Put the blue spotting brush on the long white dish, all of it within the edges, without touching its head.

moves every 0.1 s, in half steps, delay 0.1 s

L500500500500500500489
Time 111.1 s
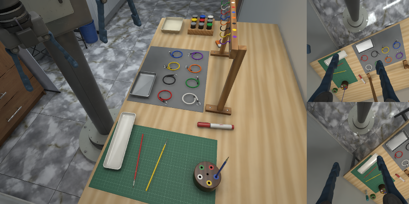C552 R417589348500600500575500566124e347544307 L465581389500600500575500566124e516528454

L505504493498498499500
L513508481495498496478
L528520457489494490500
L546532429483492483481
L558542408478488478500
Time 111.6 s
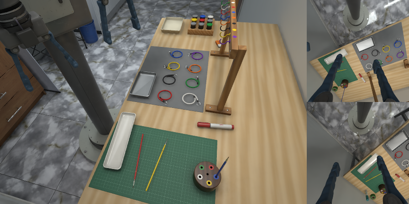C552 R417589348500600500575500566124e347544307 L467582387502600498574500567102e516529454

L566548396475486474489
L570550391474486472500
L571550389473486469489
L569552388473488467500
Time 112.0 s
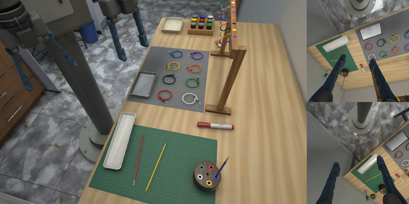C552 R417589348500600500575500566124e347544307 L477590370516598486569499573081e515531448

L568550390474488465488e483528439
L568552390475488464500
L568552390475490464489
L568550390475490464500e469520430
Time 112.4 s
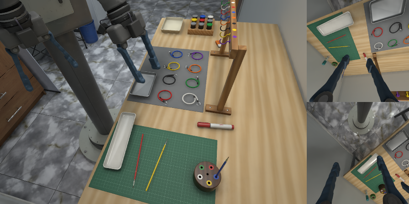C552 R417589348500600500575500566124e347544307 L487598354532592476564498577059e512535438

L566550390475492464491e460504427
L568550390475494464500e451490421
L568548390475496464500e442486416
L570546391475496464500e440504417
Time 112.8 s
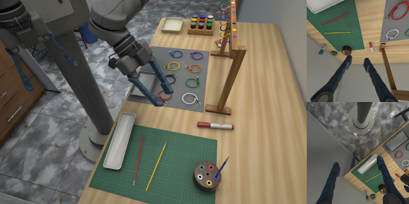C552 R417589348500600500575500566124e347544307 L500608334554577466557496582040e506537425

L570546391475498464500e441530420
L570548391474498465500e440548422
L570546391473500467500e437562425
L568542397473502469500e432560427
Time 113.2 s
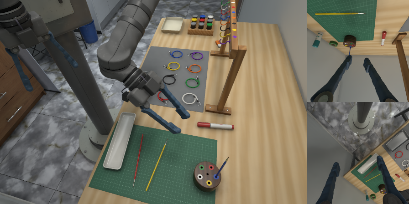C552 R417589348500600500575500566124e347544307 L512616315569560459554495584040e496540411

L561538405474502472500e428560432
L550530424478504478500e436552446
L534518444484504484500e452542462
L520510467488502492500e471526479
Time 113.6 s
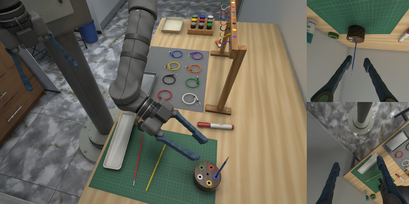C552 R417589348500600500575500566124e347544307 L523623299577541452554498584040e485550400

L510504484493502495500
hold
hold
hold
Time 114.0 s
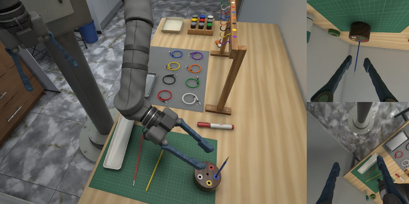C552 R417589348500600500575500566124e347544307 L526624295578536449555500584040e481553397

L509504493
L518510485
L529516476
L535520472
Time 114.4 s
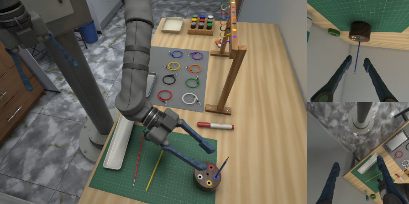C552 R417589348500600500575500566124e347544307 L527624294578536449555500584040e481555397

L540518472
L536518475
L528514480
L519510488
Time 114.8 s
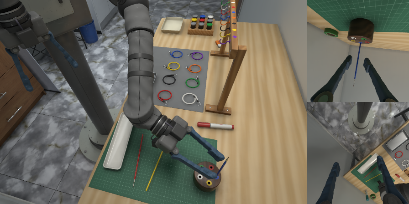C552 R417589348500600500575500566124e347544307 L533628290578536449555500584040e477563395

L511504493500500500500
hold
hold
L500500500500500500460
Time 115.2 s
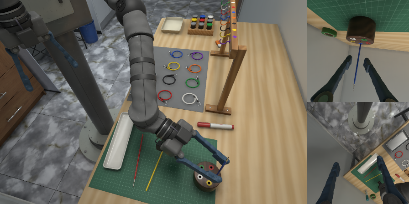C552 R417589348500600500575500566124e347544307 L536629288578536449555500584040e475567395

hold
hold
hold
hold
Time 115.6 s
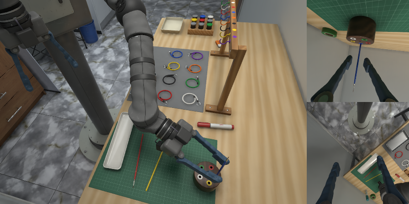C552 R417589348500600500575500566124e347544307 L536629288578536449555500584031e475567395

hold
hold
hold
L500492500
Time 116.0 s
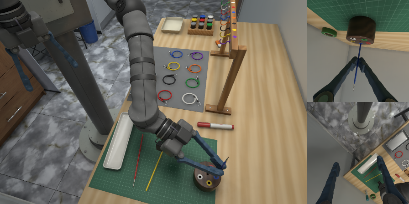C552 R417589348500600500575500566124e347544307 L536629288578536449555500584003e475567395

L500482500
L500464500
L500448500
L500434500
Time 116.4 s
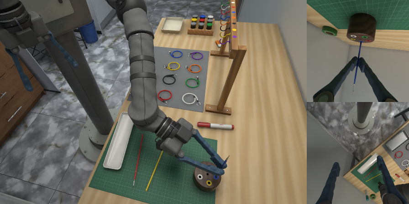C552 R417589348500600500575500566124e347544307 L536626288578536449555500584003e476565395

L497426501499498502500
L487440508499492508500
L473460518498486518500
L460484528497478527500
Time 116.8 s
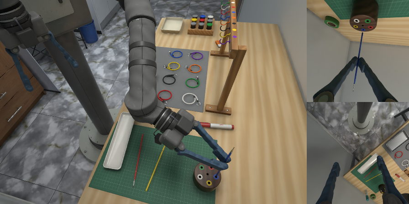C552 R417589348500600500575500566124e347544307 L535615288578536449554501584003e479555396

L452498534498472531500
L445506536499468534500
L442510537498466535500
L440514538498466535500
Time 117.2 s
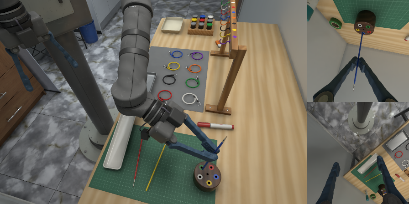C552 R417589348500600500575500566124e347544307 L528613293578548460541510591003e479548396

L440516538496466535500
L438516538496466535500
L439516536494464534500
L439518536494464534500
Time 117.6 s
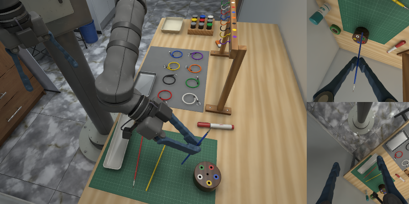C552 R417589348500600500575500566124e347544307 L518616300573563473519519596003e477545395

L439518536495464532500
L439520536495466532500
L439520536493466533500
L439522536493464533500
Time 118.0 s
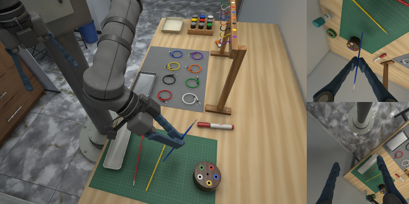C552 R417589348500600500575500566124e347544307 L507619306564575485495524597003e476544394

L439520536491464533500
L437522533491464531500
L438522531491466531500
L440522532491464531500
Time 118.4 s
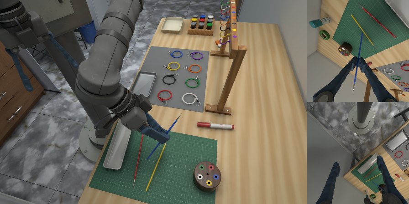C552 R417589348500600500575500566124e347544307 L497622311551586492471526592003e478544396

L441522530489464530500e529518519
L441522530488464530500
L441524528488464530500
L442524526488464530500
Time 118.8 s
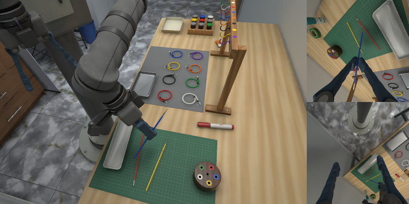C552 R417589348500600500575500566124e347544307 L486626317537593496448524582003e482546398

L445524525486464529500
L445524525484464528500
L447524524484464528500
L447524524484464528500
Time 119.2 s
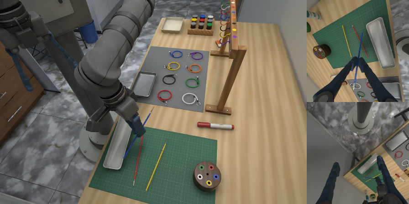C552 R417589348500600500575500566124e347544307 L477630321522597494429521567003e488550403

L448526522484464526500
L448528520483464526500
L449528518481464525500
L452530517481464525500
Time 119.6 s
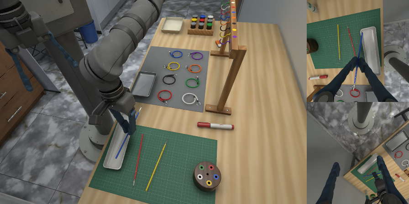C552 R417589348500600500575500566124e347544307 L468634325509599488414514549003e495557409

L455532518481464525500
L459534515481466523500
L464534513485470520500
L474532508488478515500
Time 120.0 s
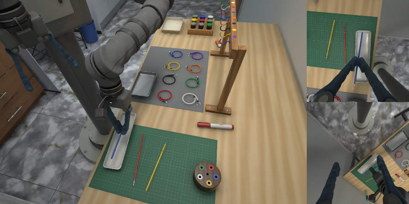C552 R417589348500600500575500566124e347544307 L460639328499597477404506528003e500567416

L483530505492486510500
hold
L497510501
hold
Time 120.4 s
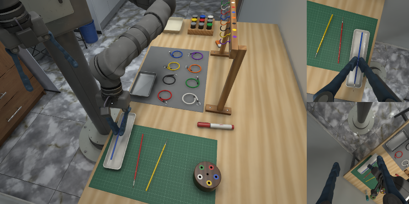C552 R417589348500600500575500566124e347544307 L457644329495596472402500518003e501574420

hold
hold
L500514500
L500528500498500499500
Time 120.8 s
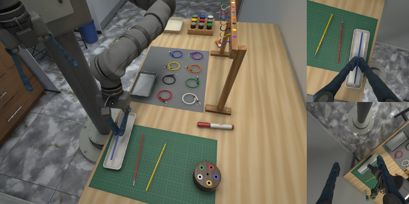C552 R417589348500600500575500566124e347544307 L457645329495596471402500518003e501574420

L499542502
L500544500
L500536500
L500526500
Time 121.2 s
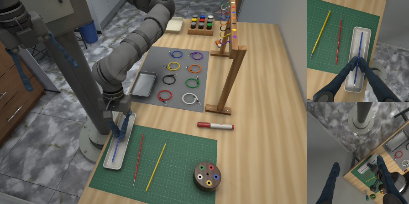C552 R417589348500600500575500566124e347544307 L457650329495596471402500518003e500577420

hold
hold
hold
hold
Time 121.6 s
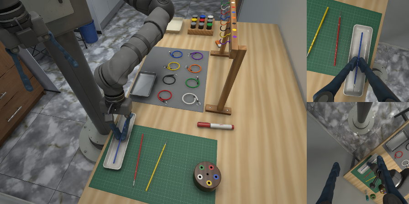C552 R417589348500600500575500566124e347544307 L457653329495595471402500518003e500579420

L500500500500500500510
L500500500500500500508
hold
hold
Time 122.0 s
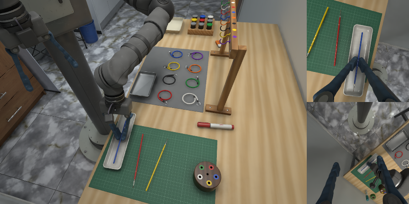C552 R417589348500600500575500566124e347544307 L457653329495595471402500518003e500579420

hold
hold
hold
hold
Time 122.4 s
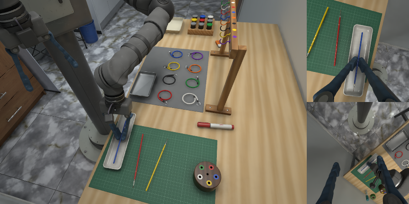C552 R417589348500600500575500566124e347544307 L457653329495595471402500518003e500579420

hold
hold
L500494500
L500484500
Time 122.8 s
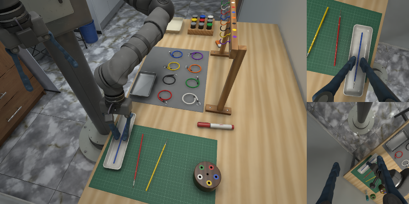C552 R417589348500600500575500566124e347544307 L457653329495595471402500518014e500579420

L500460500
L500430500
L500408500500500500516
L500400500
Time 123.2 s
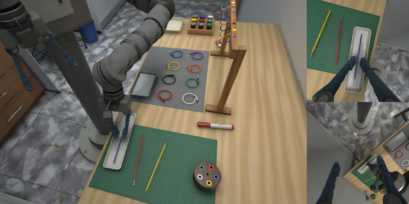C552 R417589348500600500575500566124e347544307 L456648329495595470402500518014e501576420

L500410500500500500526
L500430500
L500454500
hold
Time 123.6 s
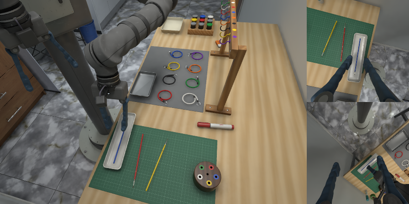C552 R417589348500600500575500566124e347544307 L457633329495595470402501518040e503567420

hold
hold
hold
hold
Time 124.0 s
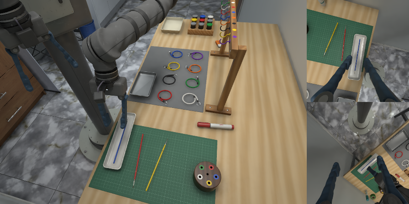C552 R417589348500600500575500566124e347544307 L457630329495595470402500518040e503565420

hold
hold
hold
hold
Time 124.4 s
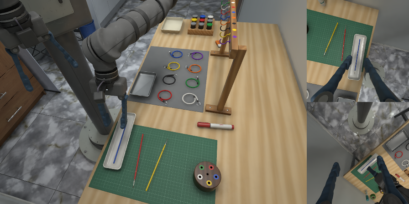C552 R417589348500600500575500566124e347544307 L457630329495595470402500518040e503565420

hold
hold
hold
hold
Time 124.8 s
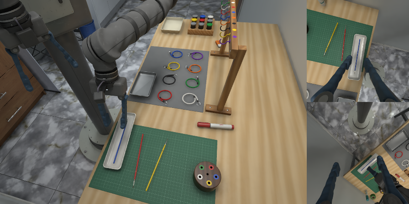C552 R417589348500600500575500566124e347544307 L457630329495595470402500518040e503565420

hold
hold
hold
hold
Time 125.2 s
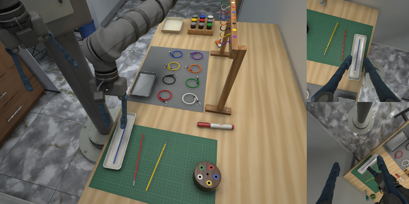C552 R417589348500600500575500566124e347544307 L457630329495595470402500518040e503565420

hold
hold
hold
hold
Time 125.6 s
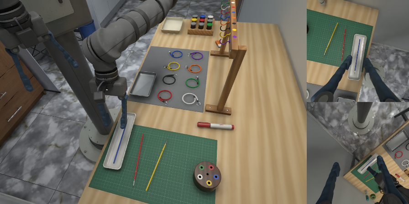C552 R417589348500600500575500566124e347544307 L457630329495595470402500518040e503565420

done
